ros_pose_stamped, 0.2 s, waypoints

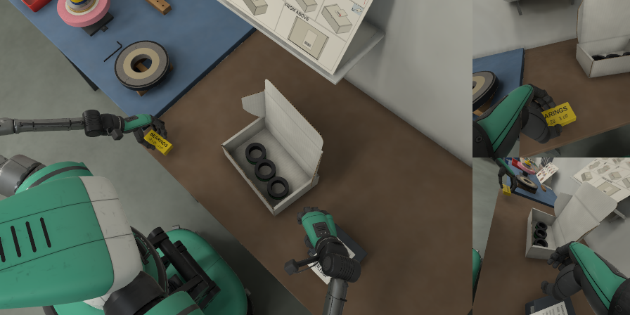R 460 -231 140, -6 15 -99, 54 84 10, 36, tips 15 21 124, 21 72 125, 4 72 126, -13 73 122, -28 74 109. L 340 311 61, 6 -45 -89, -99 -13 0, 35, tips 15 -20 124, 22 -70 125, 4 -70 125, -13 -70 122, -28 -69 109. Base. Camera 274 -328 1183, 17 34 -92, 74 -67 -11
right_pose: {position: {x: 0.4601, y: -0.2310, z: 0.1396}, orientation: {x: -0.278, y: -0.957, z: -0.063, w: 0.047}}
right_gripper: {position: 0.0362}
right_thumb: {thumb_x: 0.0146, thumb_y: 0.0209, thumb_z: 0.1240}
right_index: {index_x: 0.0210, index_y: 0.0720, index_z: 0.1254}
right_middle: {middle_x: 0.0038, middle_y: 0.0723, middle_z: 0.1255}
right_ring: {ring_x: -0.0129, ring_y: 0.0728, ring_z: 0.1220}
right_little: {little_x: -0.0280, little_y: 0.0743, little_z: 0.1093}
left_pose: {position: {x: 0.3399, y: 0.3109, z: 0.0607}, orientation: {x: 0.731, y: -0.641, z: 0.176, w: 0.154}}
left_gripper: {position: 0.0350}
left_thumb: {thumb_x: 0.0153, thumb_y: -0.0196, thumb_z: 0.1243}
left_index: {index_x: 0.0216, index_y: -0.0695, index_z: 0.1253}
left_middle: {middle_x: 0.0043, middle_y: -0.0697, middle_z: 0.1254}
left_ring: {ring_x: -0.0126, ring_y: -0.0698, ring_z: 0.1217}
left_little: {little_x: -0.0276, little_y: -0.0689, little_z: 0.1093}
base: {forward: 0.0000, left: 0.0000, turn_left: 0.000}

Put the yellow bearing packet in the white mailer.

right_pose: {position: {x: 0.4603, y: -0.2312, z: 0.1394}, orientation: {x: -0.278, y: -0.957, z: -0.063, w: 0.047}}
right_gripper: {position: 0.0361}
right_thumb: {thumb_x: 0.0147, thumb_y: 0.0210, thumb_z: 0.1240}
right_middle: {middle_x: 0.0038, middle_y: 0.0719, middle_z: 0.1255}
right_ring: {ring_x: -0.0129, ring_y: 0.0736, ring_z: 0.1225}
right_little: {little_x: -0.0280, little_y: 0.0737, little_z: 0.1093}
left_pose: {position: {x: 0.3811, y: 0.2899, z: 0.0821}, orientation: {x: 0.731, y: -0.642, z: 0.176, w: 0.153}}
left_gripper: {position: 0.0200}
left_thumb: {thumb_x: 0.0150, thumb_y: -0.0379, thumb_z: 0.1204}
left_index: {index_x: 0.0212, index_y: -0.0607, index_z: 0.1234}
left_middle: {middle_x: 0.0038, middle_y: -0.0639, middle_z: 0.1242}
left_ring: {ring_x: -0.0125, ring_y: -0.0682, ring_z: 0.1211}
left_little: {little_x: -0.0277, little_y: -0.0679, little_z: 0.1091}
base: {forward: -0.0001, left: 0.0000, turn_left: 0.000}
